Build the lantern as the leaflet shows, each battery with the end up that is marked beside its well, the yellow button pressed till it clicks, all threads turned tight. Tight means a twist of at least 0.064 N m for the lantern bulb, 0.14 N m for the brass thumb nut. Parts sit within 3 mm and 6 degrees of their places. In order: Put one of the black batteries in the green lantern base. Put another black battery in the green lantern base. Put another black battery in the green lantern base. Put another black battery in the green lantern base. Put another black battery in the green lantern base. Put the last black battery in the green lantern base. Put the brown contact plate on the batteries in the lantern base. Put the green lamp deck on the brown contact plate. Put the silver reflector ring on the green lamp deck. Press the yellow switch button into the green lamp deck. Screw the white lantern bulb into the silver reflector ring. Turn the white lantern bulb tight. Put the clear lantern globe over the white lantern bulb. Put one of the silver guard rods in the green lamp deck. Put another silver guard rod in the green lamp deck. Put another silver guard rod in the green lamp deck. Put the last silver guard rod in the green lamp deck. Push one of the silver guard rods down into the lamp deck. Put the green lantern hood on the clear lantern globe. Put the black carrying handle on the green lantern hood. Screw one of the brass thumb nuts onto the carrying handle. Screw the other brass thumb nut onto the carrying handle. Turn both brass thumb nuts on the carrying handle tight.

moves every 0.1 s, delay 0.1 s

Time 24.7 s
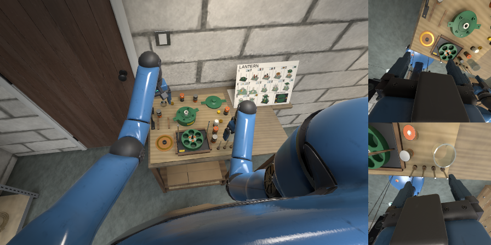C556 R566693358500600500593500536094e549651282 L469647374500600500593500536094e457613299

hold
B501497498
B504488494
B507477489
B510466483
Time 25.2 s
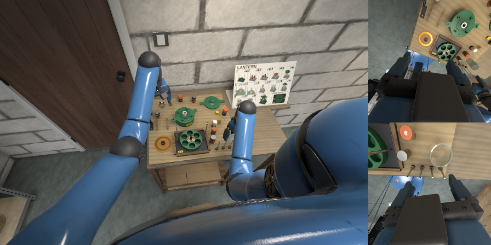C556 R567692359501600501593499536094e551651284 L470647374501600501593499536094e459613300

B513456477
R505503503 B516447474
B517442471
B517439469
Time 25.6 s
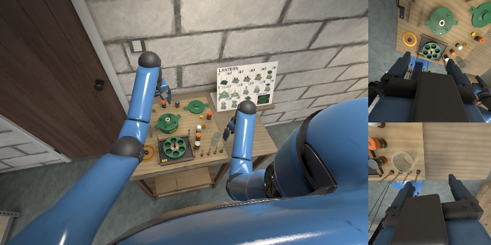C556 R566693358500600500593500536094e549651281 L469647374500600500593500536094e457613298

B517439469
B517441470
B516444472
B515450475
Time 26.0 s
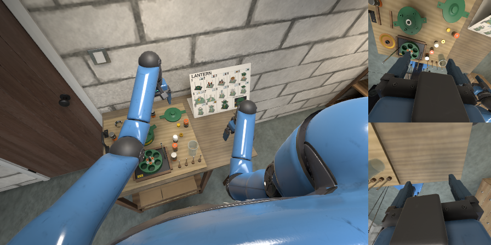C556 R566693358500600500593500536094e545651280 L469647374500600500593500536094e453613296

B513458478
B510468483
B506479489
B503491495
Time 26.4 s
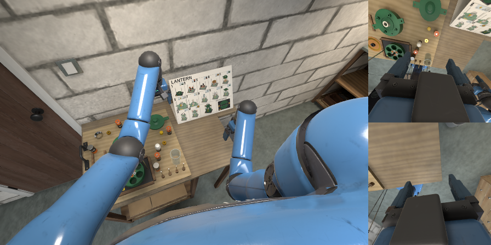C556 R565694358499600500593501536094e547651280 L468647373499600499593501536094e455612297

hold
L495498496
hold
hold
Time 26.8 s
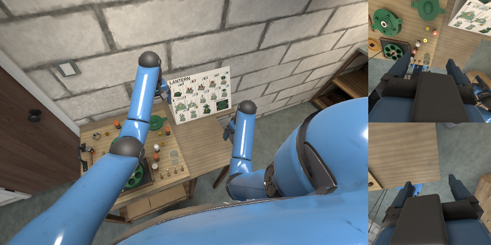C556 R566693359500600500593500536094e550651283 L469647374500600500593500536094e458613300

hold
hold
hold
hold
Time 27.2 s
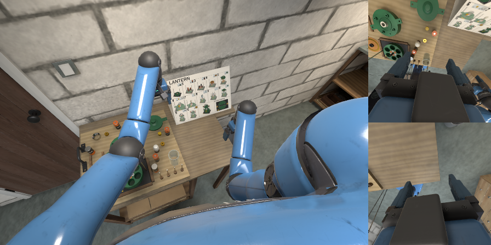C556 R566693358500600500593500536094e548651281 L469647374500600500593500536094e456613298

hold
L498511499506500499460
L497526499513500498460
L495541495519500497460
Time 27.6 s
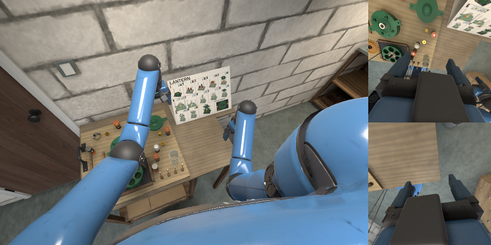C556 R566693358500600500593500536094e549651282 L469651374501600506593497536094e457615297

L493550490521500497500
L488552481517500498470
L485549472511500498500
L484547464504501500500
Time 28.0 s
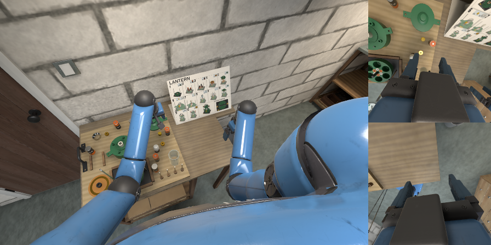C556 R566693358500600500593500536094e549651282 L464672368505595532593484533053e452636276

L485546460497503502500
L490546458490508504500
L495545458484513505500
L499540461482514505500
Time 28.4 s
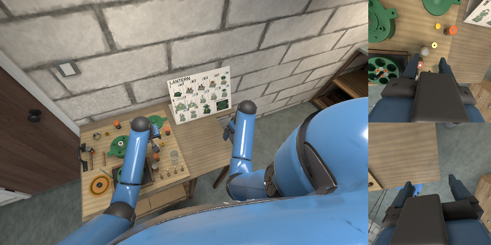C556 R566693358500600500593500536094e549651282 L459692350504597524596490526053e448646258

L502533468483514505500
L502524478487510503500
L501516488492505501500
L501508496
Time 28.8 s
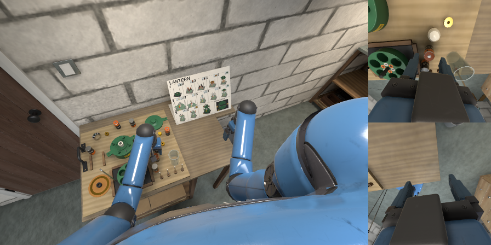C556 R566693358500600500593500536094e549651282 L459706337500600501600500510053e449646258

hold
hold
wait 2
L499508499500501500500
L499515500
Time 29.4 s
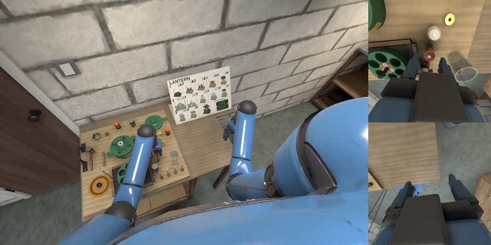C556 R566693358500600500593500536094e549651282 L460707337500600500600500509053e449646258

L499516500
L500513500
L500511499
L500508500
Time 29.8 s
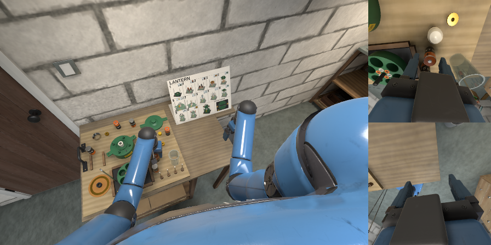C556 R566693358500600500593500536094e549651282 L459714337500600500600500508053e449646259

L500505500
hold
hold
hold
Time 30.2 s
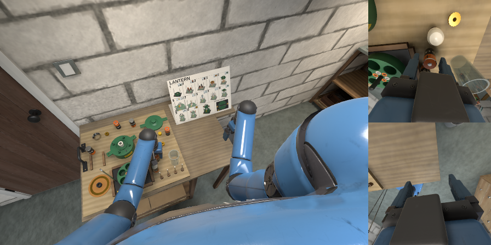C556 R566693358500600500593500536094e549651282 L459716337500600500600500508053e449646259

hold
L500499500500500500475
hold
hold
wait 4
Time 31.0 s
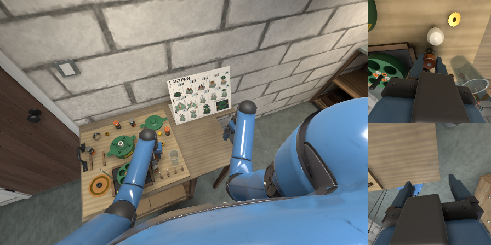C556 R566693358500600500593500536094e549651282 L459716337500600500600500508032e449646259

hold
L500498499
L498489500
L494477500501499500500
L485465501501497500500
L475458500502496500500
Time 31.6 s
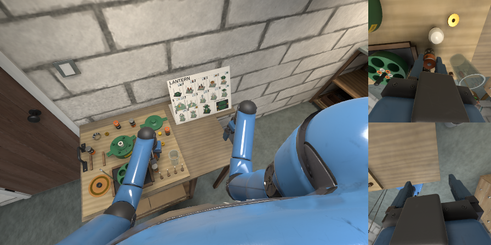C556 R566693358500600500593500536094e549651282 L458711337500600501600500509032e448646258

L464460496
L457466488501500501500
L456475479
L459482470500499500500
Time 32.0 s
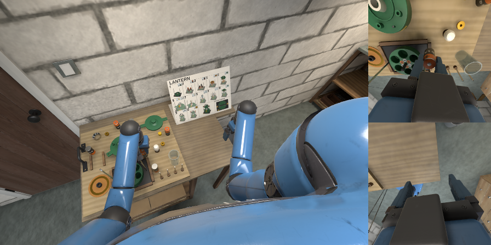C556 R566693358500600500593500536094e549651282 L444694335500600503599499512032e444648254

L470488458499495500500
L484493450498490500500
L495501450497487500500
L502510455497487500500
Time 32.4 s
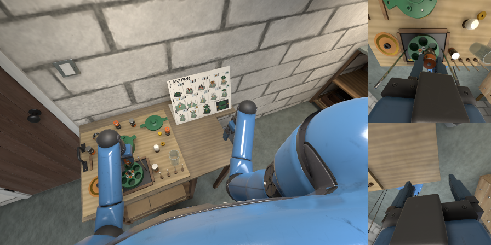C556 R566693358500600500593500536094e549651282 L431688316500600502597499522032e443652236

L504522468498490501500
L502530481499494501500
L501527491499497500500
L500519497
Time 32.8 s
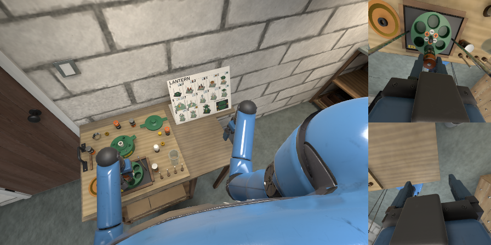C556 R566693358500600500593500536094e549651282 L431698303499600500594501535032e444653226

L500510499
hold
hold
hold
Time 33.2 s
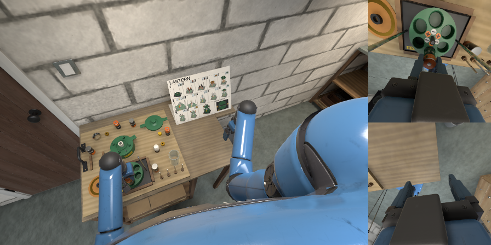C556 R566693358500600500593500536094e549651282 L432702303500600500594500535032e444653225

hold
L500502500
L500505500
L500505500
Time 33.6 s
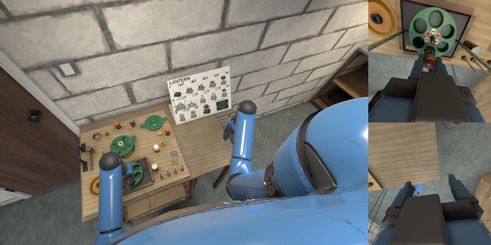C556 R566693358500600500593500536094e549651282 L432703303500600500594500535032e444653225

L500504500
L500506500
L500509500
L500513500
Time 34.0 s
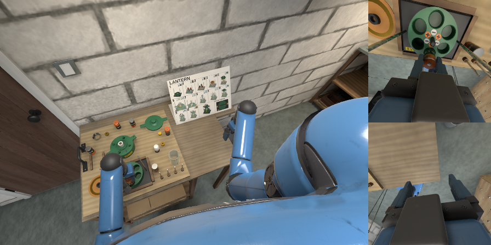C556 R566693358500600500593500536094e549651282 L432706303500600499594500535032e444653225

L500515500501500500500
L500513499
L500509499
L500504500
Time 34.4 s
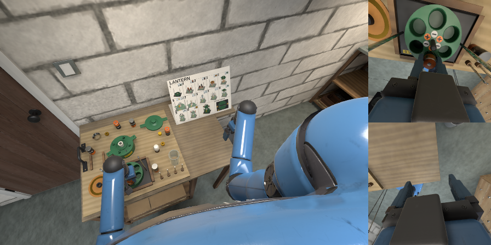C556 R566693358500600500593500536094e549651282 L432712303500600500594500535032e444653224

hold
hold
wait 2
L500499501
hold
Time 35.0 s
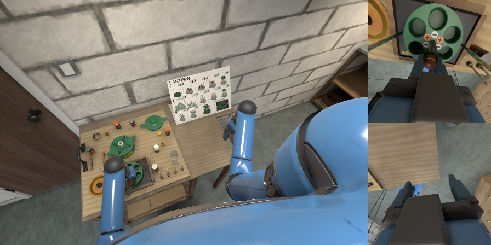C556 R566693358500600500593500536094e549651282 L432713303500600500594500535032e444653224

hold
hold
L500500500500500500521
hold
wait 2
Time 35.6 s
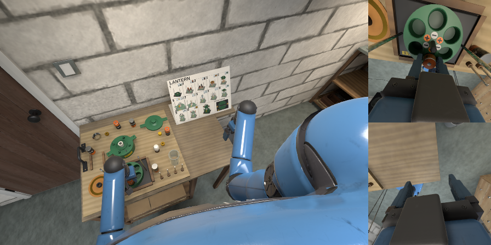C556 R566693358500600500593500536094e549651282 L432713303500600500594500535052e444653224

hold
hold
L501496499
L501488499
L500482500
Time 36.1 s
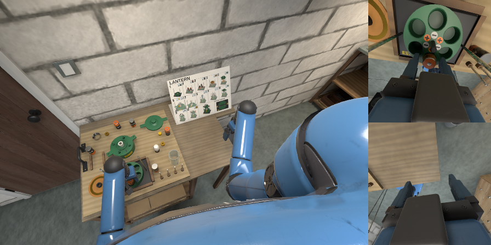C556 R566693358500600500593500536094e549651282 L432712303500600500594500535053e444653224

L500479501
L498481505
L494487514501500500500
L487490527502500501500
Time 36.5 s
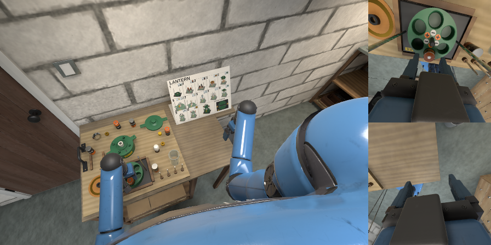C556 R566693358500600500593500536094e549651282 L431703305500600501594500535053e444653227

L481489541504500502500
L477486550505500502500
L476485554506500502500
L475484555508500503500
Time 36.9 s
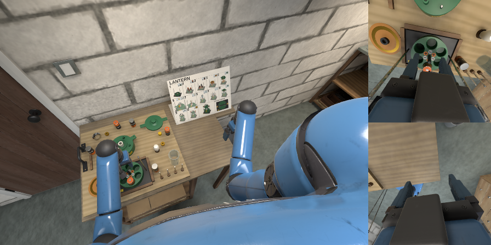C556 R566693358500600500593500536094e549651282 L424699321498600506594500535053e441652240

L474483556509500504500
L474482555510500504500
L474482555512500504500
L474483556513500505500
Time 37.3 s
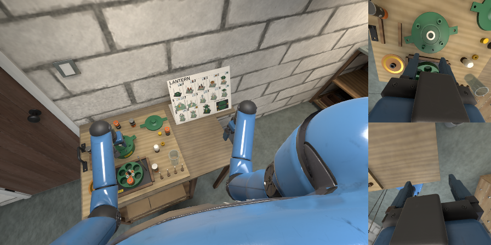C556 R566693358500600500593500536094e549651282 L411691348492598520594500535053e435644261

L475483556512500505500
L475483557512501504500
L476483557512501504500
L478484553511500504500
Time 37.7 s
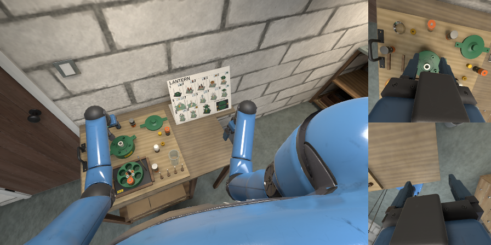C556 R566693358500600500593500536094e549651282 L400684373487592537594500534053e429635277

L481486546510500504500
L485489536508500503500
L489492526506500502500
L494495515
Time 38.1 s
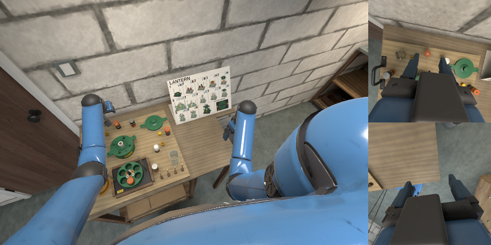C556 R566693358500600500593500536094e549651282 L393679390483587547594500534053e426626286

L498498505
hold
hold
L500500500
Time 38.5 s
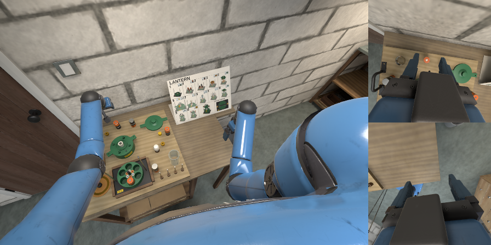C556 R566693358500600500593500536094e549651282 L391677394482585549594500534053e425623289

hold
hold
R500502500 L500502500
R500507500e500507500 L500507500e500508499
R500514499e500516500 L500514500e500517499
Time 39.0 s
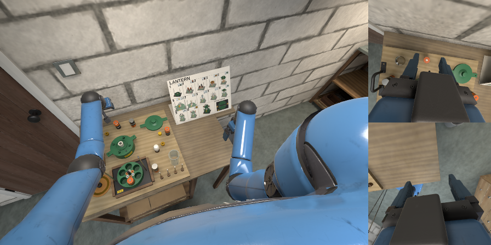C556 R566693358500600500593500536094e549651282 L391678394482585549594500534053e425623289

R500520500e500521500 L500520500e500523499
R500525500e500522499 L500525500e500523499
R500526500e500522499 L500526500e500522499
R500524500e500521499 L500523500e500522499
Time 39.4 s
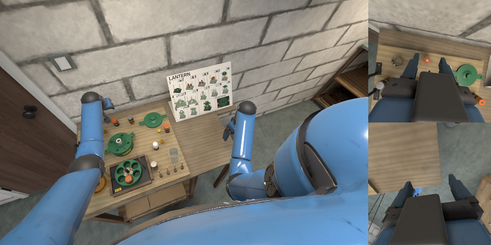C556 R566694358500600500593500536094e549651281 L391679394482585549594500534053e425623289

R500522500e500521500 L500521500e500522499
R500520499e500521500 L501521499e500522499
R500520500e500521500 L500521500e500521499
R500521500e500521500 L500521500e500521500
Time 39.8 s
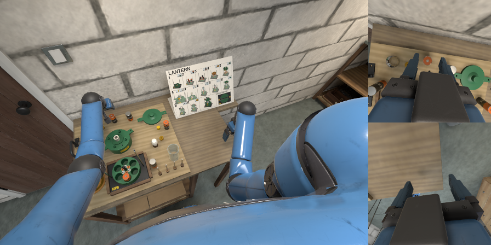C556 R566695358500600500593500536094e549651282 L391679394482585550594500534053e425623289

R500519500e500521500 L500518500e500522499
R500512500e500519501 L500513500e500521499
R500504500
hold
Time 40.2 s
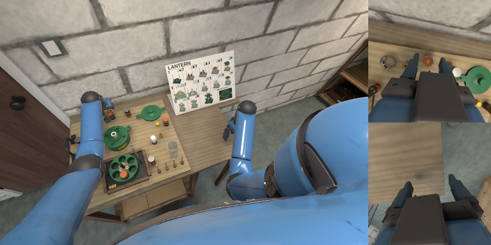C556 R566693358500600500593500536094e549650282 L391677394482585549594500534053e425622289

R500500499
hold
hold
L500508499
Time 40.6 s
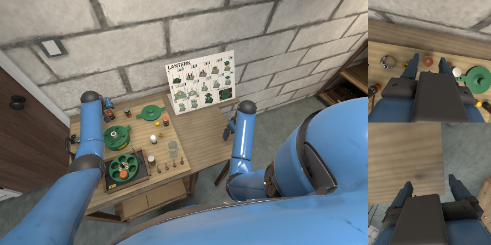C556 R566693358500600500593500536094e549651282 L391677394482585549594500534053e425623289

L500516498501500500500
L500517499
L500514499
L500511500
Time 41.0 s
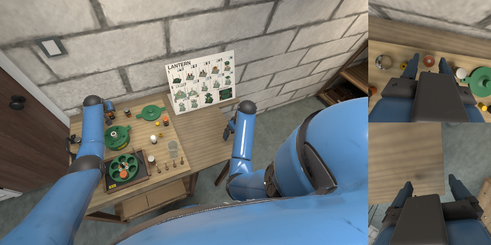C556 R566693358500600500593500536094e549651282 L391683394482585550594500534053e425623289

L500509500
L500504500
hold
hold
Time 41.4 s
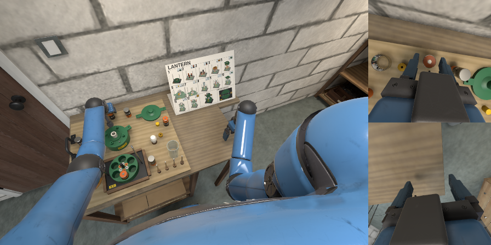C556 R566693358500600500593500536094e549651282 L391686394482585550594500534053e425622289

L500500499500500500475
hold
L500500500
hold
hold
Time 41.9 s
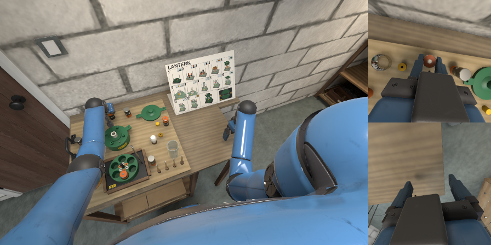C556 R566693358500600500593500536094e549651282 L391687394482585550594500534032e425623289

hold
L500493500500500500495
L501482499
L506471493
L515464483501500501500
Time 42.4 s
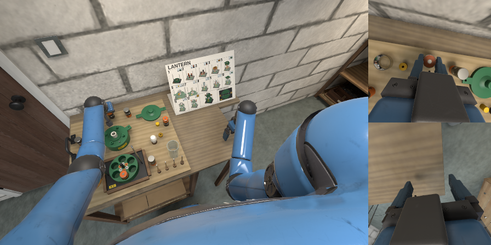C556 R566693358500600500593500536094e549651282 L392681393482585550594500534032e426625286

L523464474503500501500
L531472465504501501500
L536481458503501501500
L538487456503500501500
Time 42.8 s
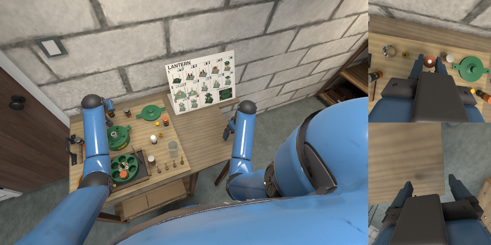C556 R566693358500600500593500536094e549651282 L402668381481582554594500534032e433639271

L537490455502502500500
L535494452501505500500
L532499450498511501500
L529504446495520501500
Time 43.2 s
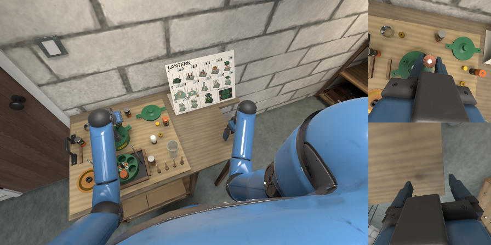C556 R566693358500600500593500536094e549651282 L418664360483581557596500528032e440648252

L526507444494528500500
L524509443495532499500
L522510446497532499500
L520511453499528499500
